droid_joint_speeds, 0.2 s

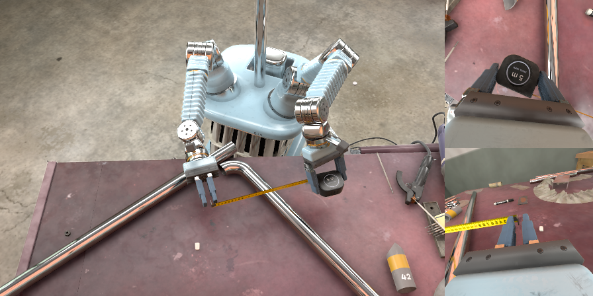R joints -41 53 -29 60 106 20 75, 763 161 108, 76 64 -13, 64 -77 0, 18. L joints 25 18 34 67 122 -80 56, 579 449 112, 33 43 -84, 80 -61 0, 82. Torso joints 251. Camera 1308 509 1202, -53 -29 -80, -42 91 -5

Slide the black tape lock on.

[-0.08, -0.25, -0.02, 0.45, 0.44, 0.07, -0.55, 0.80, 0.00, 0.00, 0.00, 0.00, 0.00, 0.00, 0.00, 0.23, 0.000]
